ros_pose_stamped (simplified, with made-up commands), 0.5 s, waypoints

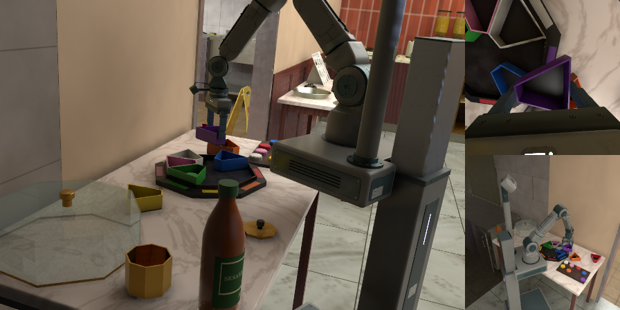R 521 96 115, -1 0 -100, 94 -34 -1, 94. Base. Camera -608 1177 541, 66 -69 -31, -70 -71 8
pose: {position: {x: 0.5214, y: 0.0962, z: 0.1145}, orientation: {x: -0.819, y: -0.574, z: 0.003, w: 0.002}}
gripper: {position: 0.0939}
base: {forward: 0.0000, left: 0.0000, turn_left: 0.000}

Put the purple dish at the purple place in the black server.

pose: {position: {x: 0.4942, y: 0.1536, z: 0.1003}, orientation: {x: -0.884, y: -0.468, z: 0.002, w: 0.001}}
gripper: {position: 0.0927}
base: {forward: -0.0002, left: 0.0000, turn_left: 0.000}
